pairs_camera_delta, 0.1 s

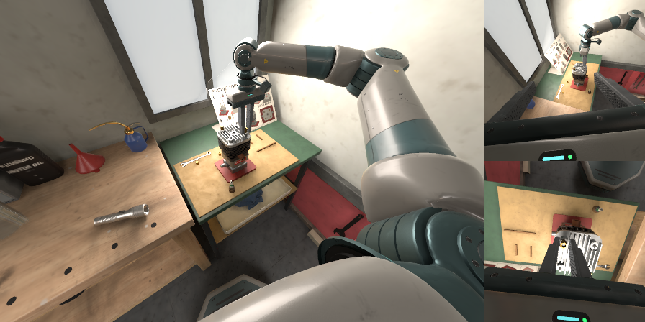R 14 -129 652, 0 68 73, -84 39 -37, 21. L -363 -173 151, 45 -17 88, 85 40 -36, 128. Base. Head -24 47. Camera 643, 0 -68 -73

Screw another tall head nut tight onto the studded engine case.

R: position x=+0 y=-1 z=+1 rotation rx=+0.0 ry=+0.4 rz=+0.3 grip=-15 | L: position x=+0 y=+0 z=+0 rotation rx=+0.1 ry=+0.0 rz=+0.0 | base forward=+0 left=+0 turn_left=+0.0
